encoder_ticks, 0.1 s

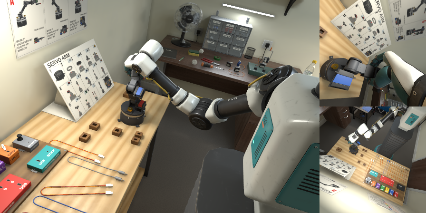R joints 31 28 93 -5 -86 -5, 526 -509 255, -12 -51 -85, 97 -23 0, 33, tips 12 20 124, 24 67 125, 7 69 125, -10 43 56, -22 41 51. Torso joints 351. Base. Camera 235 440 758, 13 -83 -55, -95 -27 17
2395,2368,3101,1993,1065,1994,33,12,20,124,24,67,125,7,69,125,-10,43,56,-22,41,51,351,0,0,2048

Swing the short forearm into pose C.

2416,2413,3070,2059,1037,2085,18,19,45,117,22,60,123,5,60,122,-10,44,56,-21,41,51,351,0,0,2048
